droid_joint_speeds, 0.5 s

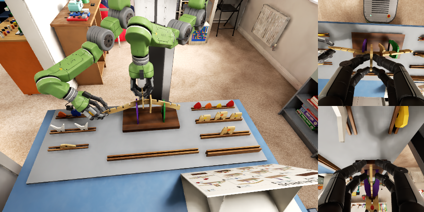R joints 35 -5 68 25 160 141 -84, 456 -297 89, 0 65 -76, -100 0 0, 18, tips 18 -17 147, 18 17 147, -18 17 147, -18 -17 146. L joints -39 8 67 41 67 -156 16, 460 -109 215, 0 0 -100, -1 100 0, 0, tips 18 8 146, 18 -7 147, -18 -7 147, -18 8 147. Torso joints 757. Base. Camera 987 -115 698, -67 10 -74, 11 99 4

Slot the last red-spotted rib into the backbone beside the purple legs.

[-0.01, -0.02, 0.08, -0.10, 0.05, -0.07, 0.04, 0.86, 0.000, 0.000, 0.000, 0.000, 0.000, 0.000, 0.000, 0.000, 0.000, 0.000, 0.000, 0.000, 0.01, -0.08, 0.30, -0.34, -0.26, 0.31, -0.27, 1.00, 0.000, 0.000, 0.000, 0.000, 0.000, 0.000, 0.000, 0.000, 0.000, 0.000, 0.000, 0.000, 0.000, 0.000, 0.000, 0.000]
